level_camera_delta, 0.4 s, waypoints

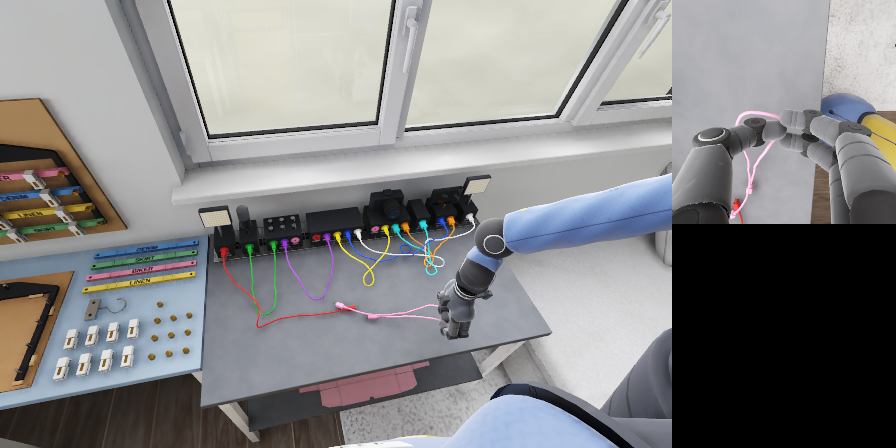R 349 893 420, 1 100 0, 12 0 -99, 0, tips 0 -8 159, 15 4 160, -15 5 160. Base. Head -16 49. Camera 961, 2 75 66, 100 -3 0

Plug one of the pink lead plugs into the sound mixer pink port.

R555508524500483500501t500508495i500495497m500494497 B500500500
